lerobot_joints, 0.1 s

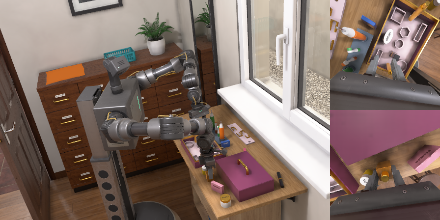R joints 110 32 -127 105 -61 9 -34, 519 -272 895, 0 0 -100, 24 -97 0, 35. L joints 107 17 -102 113 -67 4 -50, 486 57 973, 13 -20 -97, -84 -55 1, 35. Torso joints 707. Camera 603 -1687 2047, -16 87 -47, 98 10 -15
{"right_j1.pos": 109.7, "right_j2.pos": 32.0, "right_j3.pos": -126.8, "right_j4.pos": 105.0, "right_j5.pos": -61.0, "right_j6.pos": 9.5, "right_j7.pos": -34.0, "right_grip.pos": 32, "left_j1.pos": 106.6, "left_j2.pos": 17.4, "left_j3.pos": -101.6, "left_j4.pos": 113.1, "left_j5.pos": -66.8, "left_j6.pos": 3.5, "left_j7.pos": -49.9, "left_grip.pos": 32, "t1.pos": 706.6}

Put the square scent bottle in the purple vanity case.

{"right_j1.pos": 111.7, "right_j2.pos": 32.1, "right_j3.pos": -126.2, "right_j4.pos": 105.9, "right_j5.pos": -62.2, "right_j6.pos": 11.0, "right_j7.pos": -33.3, "right_grip.pos": 0, "left_j1.pos": 112.8, "left_j2.pos": 19.9, "left_j3.pos": -106.1, "left_j4.pos": 122.1, "left_j5.pos": -70.0, "left_j6.pos": 11.5, "left_j7.pos": -26.6, "left_grip.pos": 50, "t1.pos": 707.0}
